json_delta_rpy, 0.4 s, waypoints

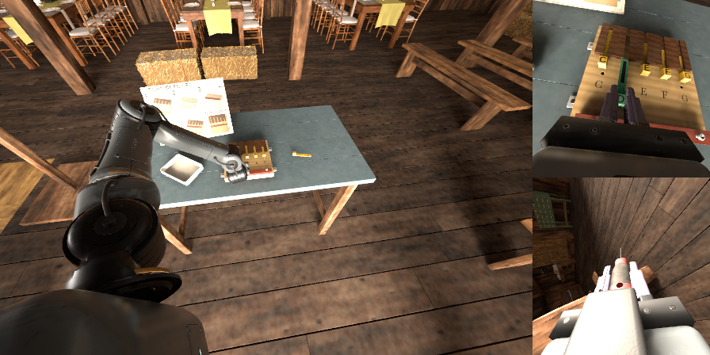R 115 -715 165, 12 -75 -65, -35 58 -74, 32. L 334 673 50, 23 73 -64, 95 -30 0, 15. Head 64 53. Camera 192 67 750, 26 55 -80, 90 -43 0

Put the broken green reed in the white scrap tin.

{"right": {"position": {"x": 0.1, "y": 0.2, "z": 0.4}, "grip": 0.00}, "left": {"position": {"x": -1.2, "y": -4.9, "z": 0.0}, "rotation": {"roll": 0.0, "pitch": -0.1, "yaw": 0.1}, "grip": 0.00}}
